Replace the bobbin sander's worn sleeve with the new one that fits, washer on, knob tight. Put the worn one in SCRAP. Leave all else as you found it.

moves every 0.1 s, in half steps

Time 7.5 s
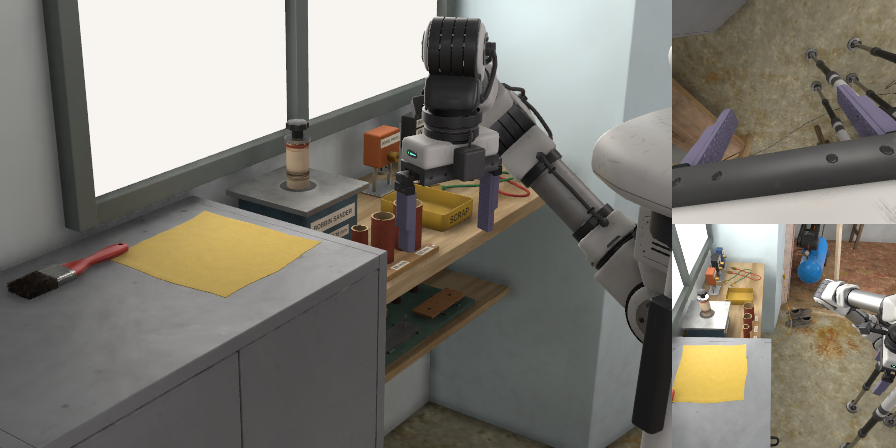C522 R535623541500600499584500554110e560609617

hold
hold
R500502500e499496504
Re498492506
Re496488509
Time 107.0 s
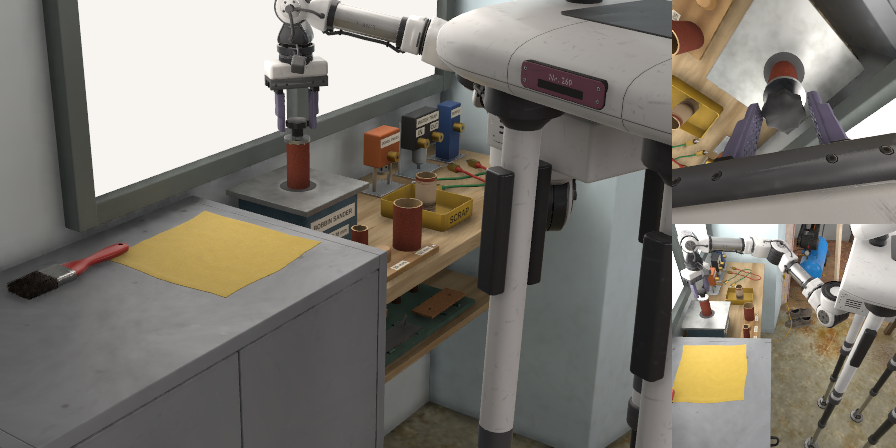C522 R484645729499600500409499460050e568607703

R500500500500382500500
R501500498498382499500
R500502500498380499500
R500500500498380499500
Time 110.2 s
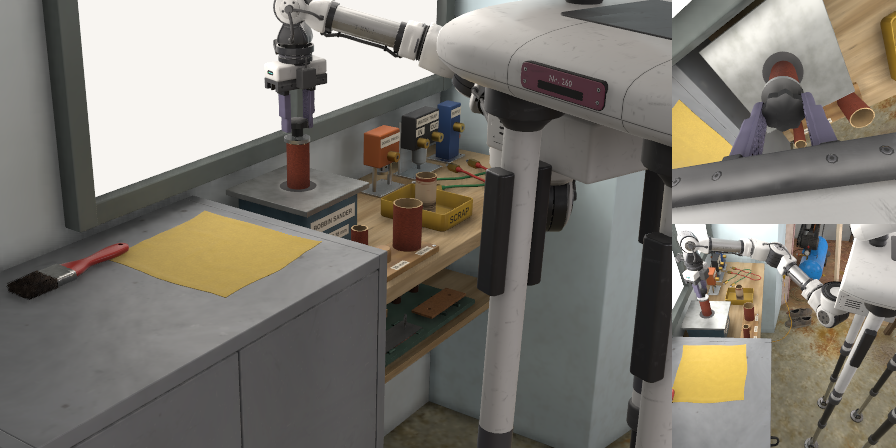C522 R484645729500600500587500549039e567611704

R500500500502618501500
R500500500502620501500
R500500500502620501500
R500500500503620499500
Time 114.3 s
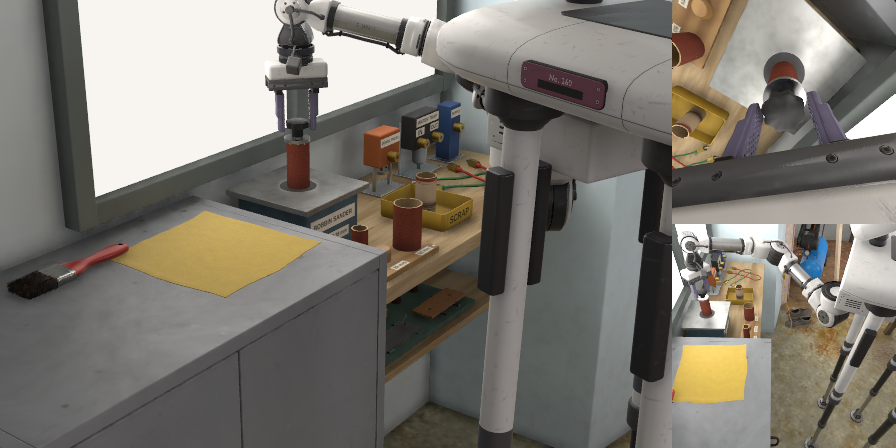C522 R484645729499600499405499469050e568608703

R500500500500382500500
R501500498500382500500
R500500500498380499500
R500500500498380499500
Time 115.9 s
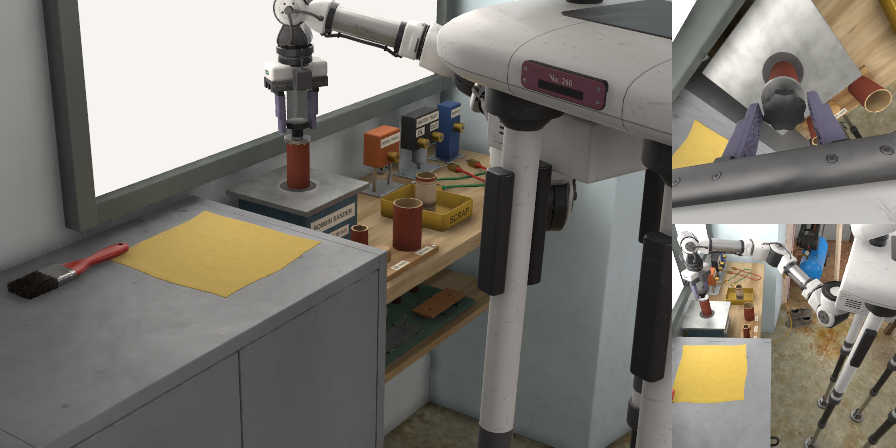C522 R484645729501600501593499537050e567610704

R500500500498382499500
R500500500498388499500
R500500500498426499500
R500500500500470500500
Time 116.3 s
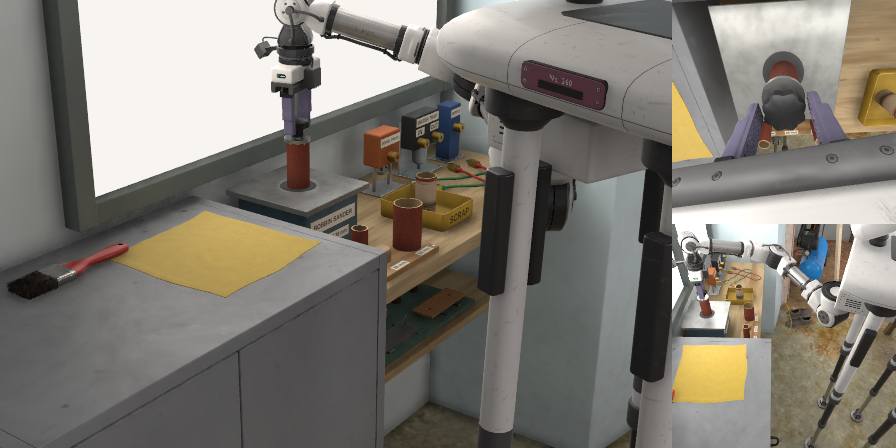C522 R484645729500600500544500590050e567613705

hold
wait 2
R500500500500500500460
R500500500500500500460
R500500500500500500460
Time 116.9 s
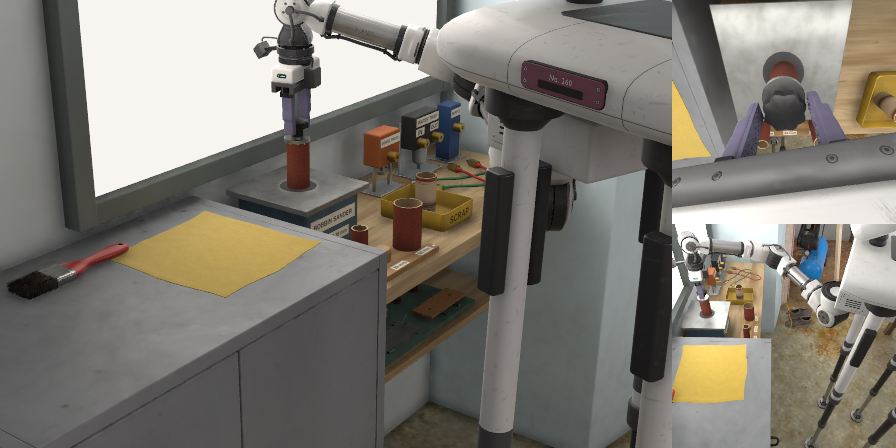C522 R484645729500600501544500590043e567613705

R500500500500500500460
R500500500500500500490
R500500500500500500490
R500500500500524500490
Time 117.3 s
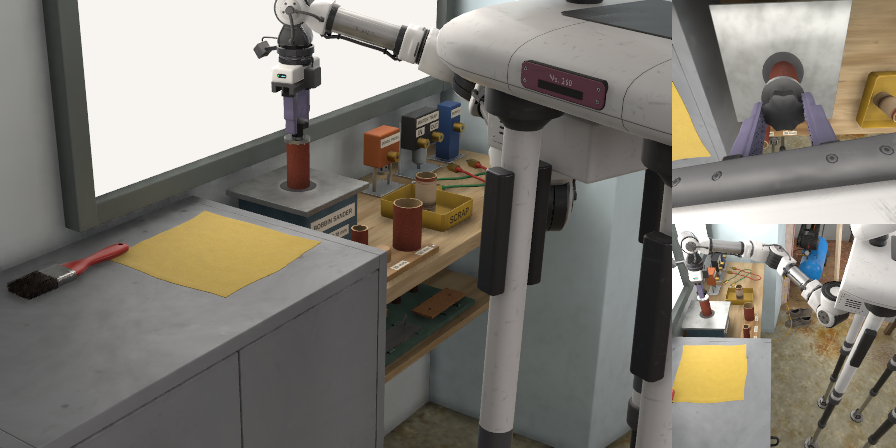C522 R484645729500600501544500590039e567613705

R500500500500568500500
R500500500500604500500
R500500500502618501500
R500500500502620501500
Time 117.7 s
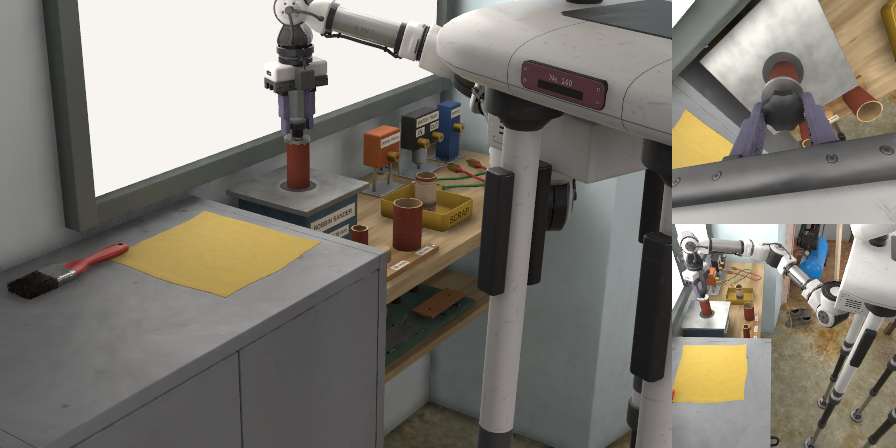C522 R484645729500600500592500540039e567611704

R500500500502620501500
R500500500503618499500
R500500500503618499500
R500500500503620499500
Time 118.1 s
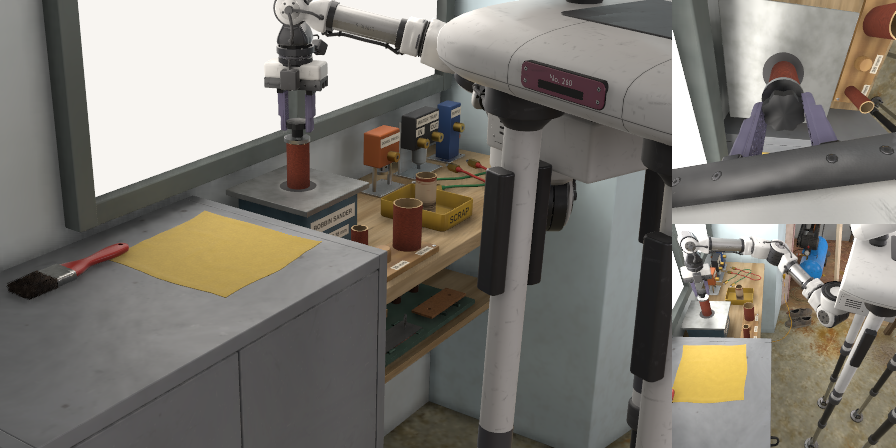C522 R484645729500600500592500460039e568608703

R500500500502620501500
R500500500502618501500
R500500500502618501500
R500500500502620501500
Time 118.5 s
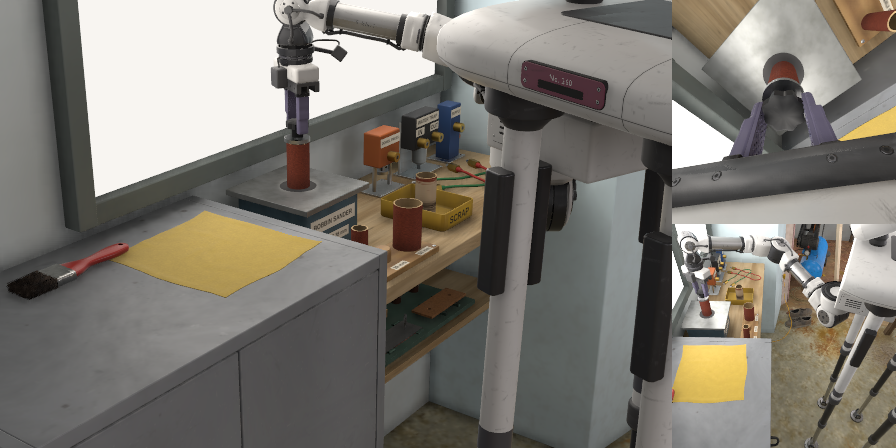C522 R484645729500600499542499409039e568604702

R500500500502620501500e503472488
R500500500503620499500
R500500500503618499500e503494497
R500500500503618499500
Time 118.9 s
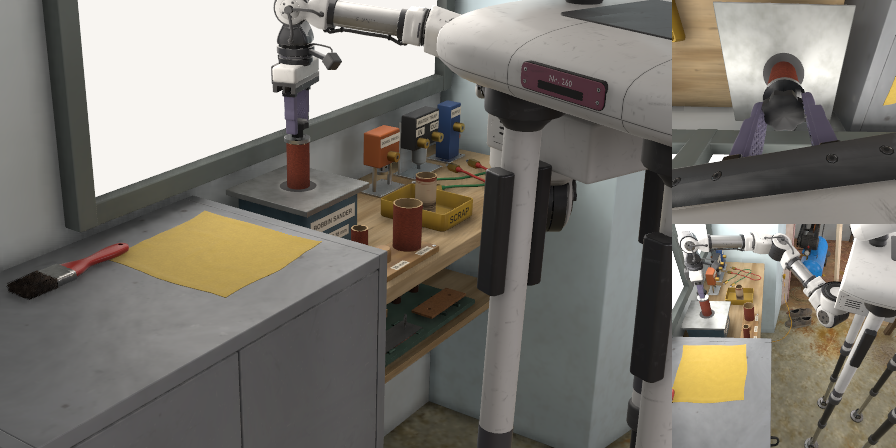C522 R484645729500600499452499412039e568601700

R500500500503618499500e504500500
R500500500503620499500e502502501
R500500500503620499500
R500500500503620499500e502500501
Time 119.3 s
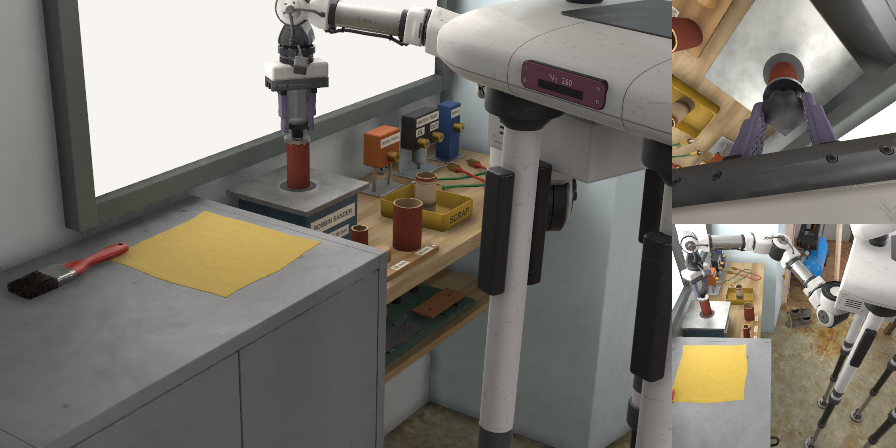C522 R484645729499600499403498476039e569601701

R500500500503620497500e498500499
R500500500503618497500
R500500500503618497500e498502499
R500500500501620498500
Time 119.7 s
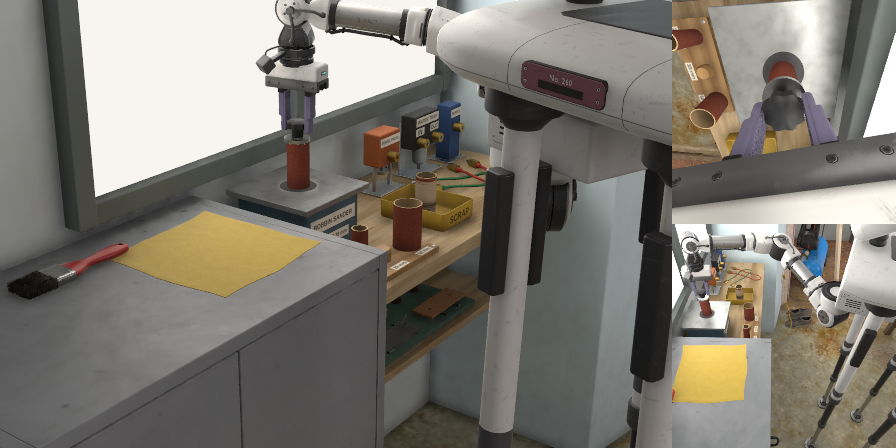C522 R484645729499600501417499555039e569601700

R500500500501620498500
R500500500500620500500
R500500500500618500500
R500500500500594500511
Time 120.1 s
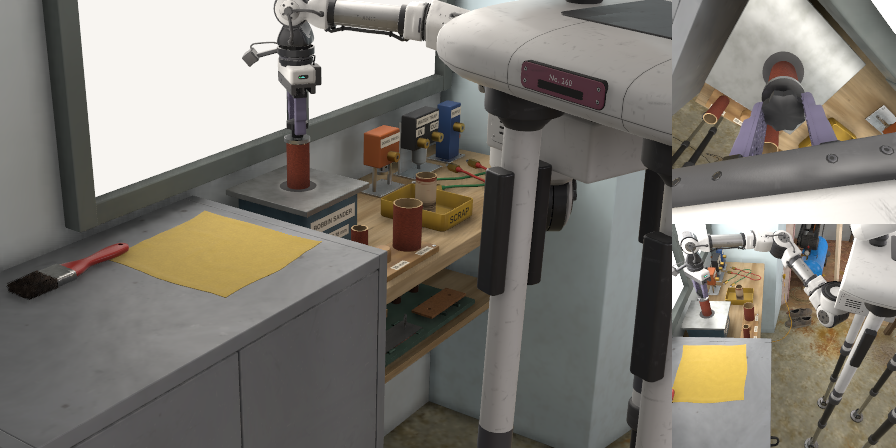C522 R484645729500600501483499599039e569597699

R500500500500550500500
R500500500500516500500
hold
hold
hold
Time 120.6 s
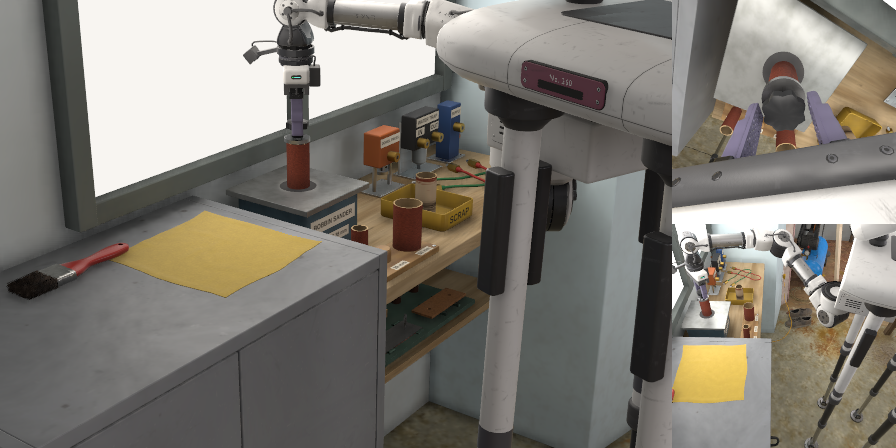C522 R484645729500600500497500600050e569596698

R500500500500454500500
R500500500500408500500
R500502500498382499500
R500500500498382499500
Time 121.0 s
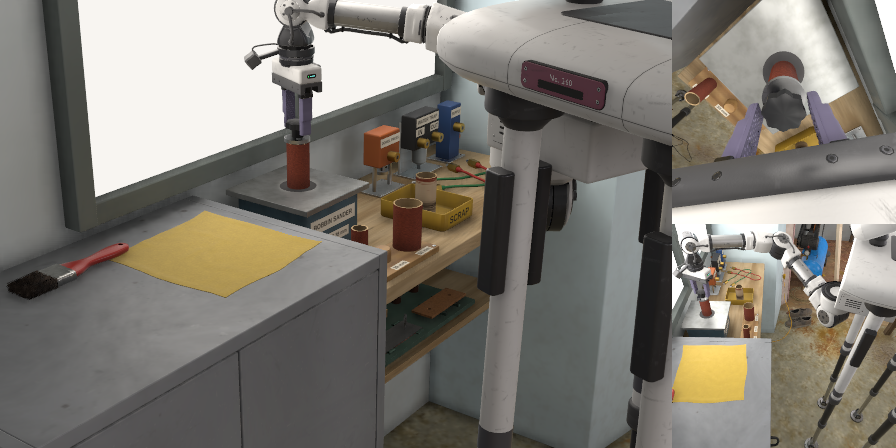C522 R484646729500600500440500580050e569599700

R500500500498382499500e501530513
R500500500500380500500
R500500500500380500500
R500500500500380500500
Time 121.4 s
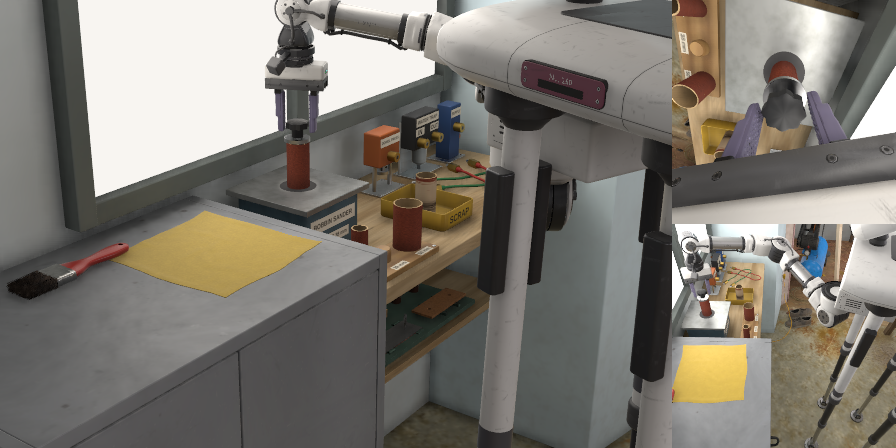C522 R484645729499600500400499510050e569604702

R501500498498382499500
R500500500498382499500
R500500500500382500500
R500502500500380500500
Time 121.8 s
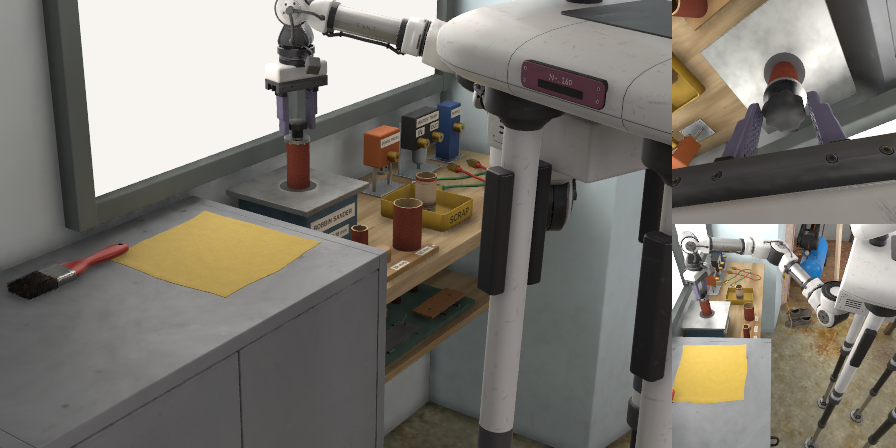C522 R484646729499600500425499434050e568608703

R500500500500380500500
R500500500498382499500
R500500500498382499500
R500500500498382499500
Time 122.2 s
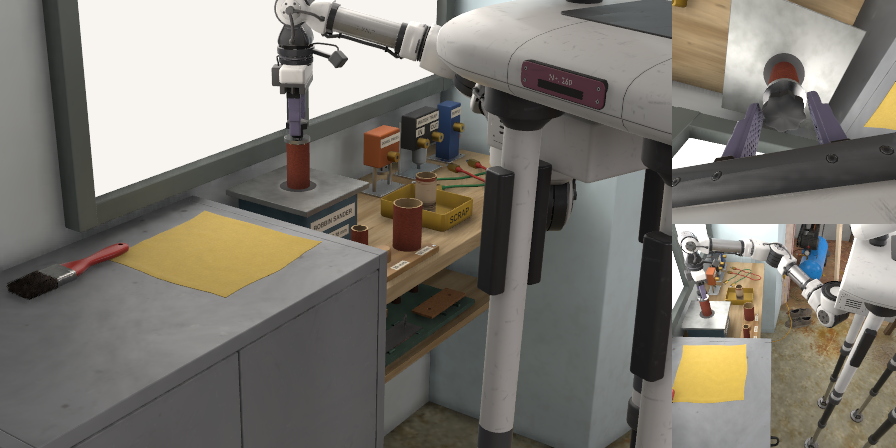C522 R484645729500600499498499400050e568611704

R500500500500380500500e498496499
R500500500500380500500
R500500500500382500500
R500500500498382499500
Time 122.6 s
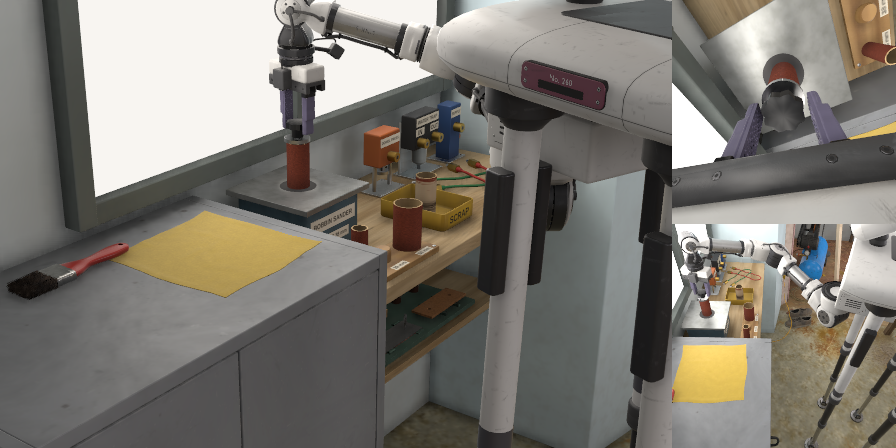C522 R484646729500600500572500431050e568611704

R498500499498380499500e499492497
R500500500498380499500
R500498500500382500500
R500502500498382499500
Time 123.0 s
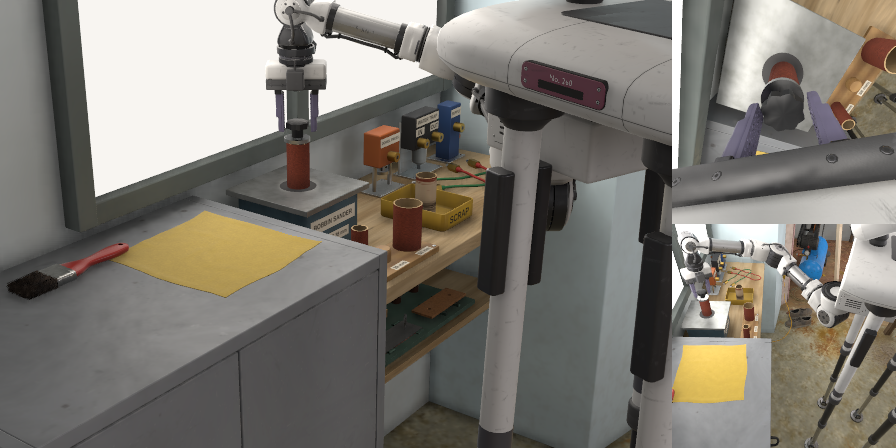C522 R484645729500600500600500507050e567611704

R500500500498380499500e500502500
R500500500498380499500e504486495
R502498501500382500500
R500500500500390500500
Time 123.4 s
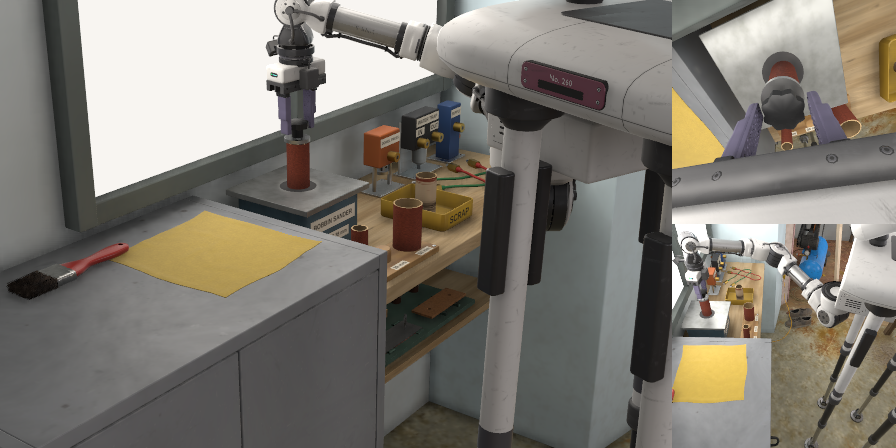C522 R484645729500600500570500571050e568611704

R500502500500428500500
R498500499500468500500
R500498500500494500500
R500500500
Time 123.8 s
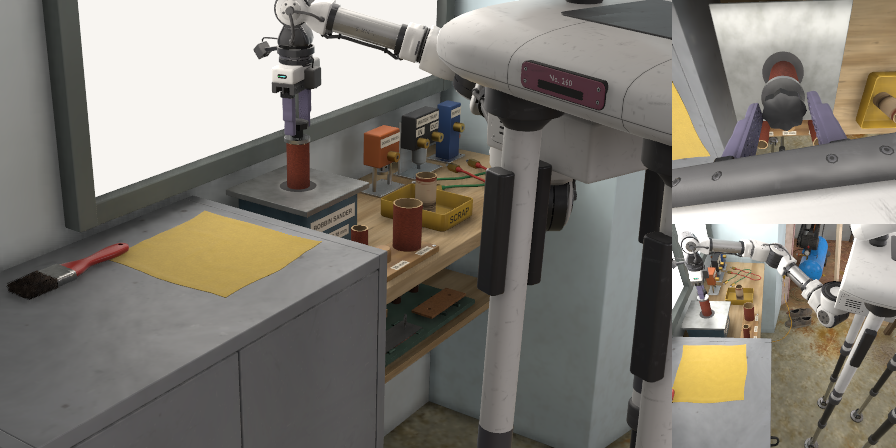C522 R484645729500600501543500590050e568612704

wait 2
R500500500500500500460
R500500500500500500460
R500500500500500500460
hold
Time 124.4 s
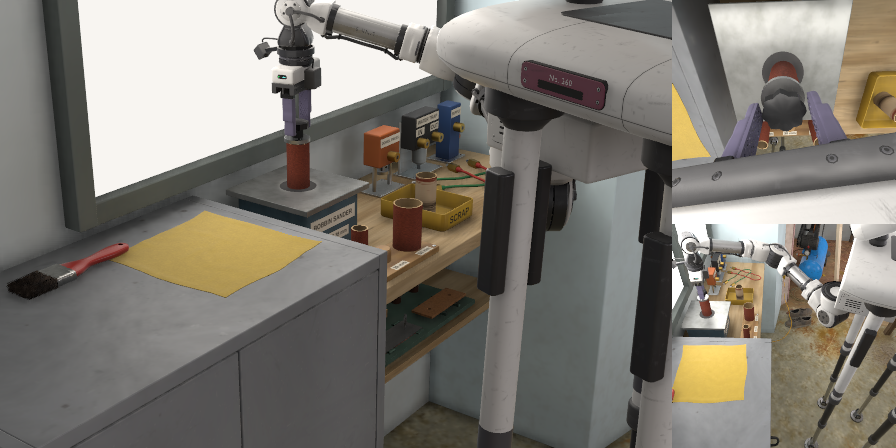C522 R484646729500600501544500590043e568612705

hold
R500500500500500500460
R500500500500508500500
R500500500500546500500
